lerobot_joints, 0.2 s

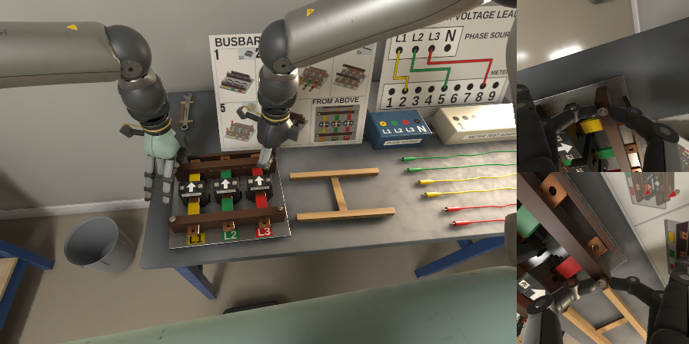R joints 114 20 -127 104 -56 16 -153, 514 -107 64, 0 1 -100, 82 -58 -1, 16, tips 0 -18 129, 23 101 131, 0 16 130, -23 102 130. L joints 105 27 -114 101 -70 10 -41, 522 134 63, -1 0 -100, 91 -41 -1, 15, tips 0 18 129, 23 -101 131, 0 -15 130, -23 -101 130. Torso joints 727. Base. Head -9 56. Camera 126 -11 591, 55 -9 -83, -16 -99 0
{"right_j1.pos": 114.4, "right_j2.pos": 19.6, "right_j3.pos": -127.5, "right_j4.pos": 104.2, "right_j5.pos": -56.3, "right_j6.pos": 15.5, "right_j7.pos": -153.0, "right_grip.pos": 13, "right_thumb_x.pos": 0.0, "right_thumb_y.pos": -17.9, "right_thumb_z.pos": 129.1, "right_index_x.pos": 23.0, "right_index_y.pos": 100.5, "right_index_z.pos": 131.1, "right_middle_x.pos": 0.0, "right_middle_y.pos": 15.6, "right_middle_z.pos": 130.2, "right_ring_x.pos": -23.0, "right_ring_y.pos": 101.8, "right_ring_z.pos": 129.6, "left_j1.pos": 104.9, "left_j2.pos": 27.2, "left_j3.pos": -114.3, "left_j4.pos": 101.2, "left_j5.pos": -70.4, "left_j6.pos": 10.0, "left_j7.pos": -41.2, "left_grip.pos": 12, "left_thumb_x.pos": 0.0, "left_thumb_y.pos": 17.7, "left_thumb_z.pos": 129.1, "left_index_x.pos": 23.0, "left_index_y.pos": -101.0, "left_index_z.pos": 130.7, "left_middle_x.pos": 0.0, "left_middle_y.pos": -15.0, "left_middle_z.pos": 130.1, "left_ring_x.pos": -23.0, "left_ring_y.pos": -101.5, "left_ring_z.pos": 129.8, "t1.pos": 726.9, "forward.pos": 0.0, "left.pos": 0.0, "turn_left.pos": 0.0, "pan.pos": -8.9, "tilt.pos": 55.9}

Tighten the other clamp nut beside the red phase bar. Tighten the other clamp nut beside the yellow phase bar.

{"right_j1.pos": 114.4, "right_j2.pos": 19.6, "right_j3.pos": -127.4, "right_j4.pos": 104.2, "right_j5.pos": -56.4, "right_j6.pos": 15.6, "right_j7.pos": -152.9, "right_grip.pos": 9, "right_thumb_x.pos": 0.0, "right_thumb_y.pos": -13.9, "right_thumb_z.pos": 129.1, "right_index_x.pos": 23.0, "right_index_y.pos": 102.3, "right_index_z.pos": 129.6, "right_middle_x.pos": 0.0, "right_middle_y.pos": 12.6, "right_middle_z.pos": 130.2, "right_ring_x.pos": -23.0, "right_ring_y.pos": 102.2, "right_ring_z.pos": 129.1, "left_j1.pos": 104.9, "left_j2.pos": 27.2, "left_j3.pos": -114.3, "left_j4.pos": 101.2, "left_j5.pos": -70.4, "left_j6.pos": 10.0, "left_j7.pos": -41.3, "left_grip.pos": 8, "left_thumb_x.pos": 0.0, "left_thumb_y.pos": 13.7, "left_thumb_z.pos": 129.1, "left_index_x.pos": 23.0, "left_index_y.pos": -102.8, "left_index_z.pos": 128.7, "left_middle_x.pos": 0.0, "left_middle_y.pos": -12.0, "left_middle_z.pos": 131.1, "left_ring_x.pos": -23.0, "left_ring_y.pos": -101.9, "left_ring_z.pos": 129.1, "t1.pos": 726.9, "forward.pos": 0.0, "left.pos": 0.0, "turn_left.pos": 0.0, "pan.pos": -8.8, "tilt.pos": 55.9}
